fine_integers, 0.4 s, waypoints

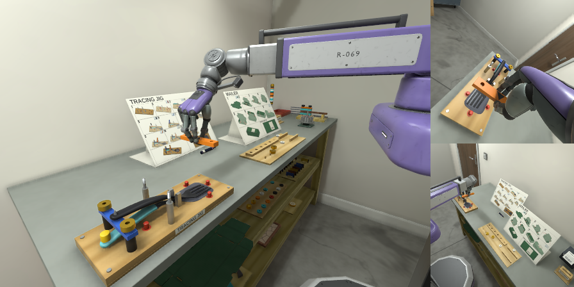R 588 178 184, 0 -1 -100, 21 98 -1, 18, tips 15 31 122, 23 65 123, 6 65 123, -8 29 64, -17 31 57. Base. Camera 282 664 358, 43 -84 -32, -89 -46 -1
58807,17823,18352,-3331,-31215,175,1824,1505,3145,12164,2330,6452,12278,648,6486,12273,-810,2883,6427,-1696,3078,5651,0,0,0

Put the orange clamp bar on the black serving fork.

61022,31863,16379,-3391,-31208,24,327,1580,3917,11935,2269,6081,12217,631,6124,12160,-865,2921,6289,-1603,3079,5710,8,2,-3
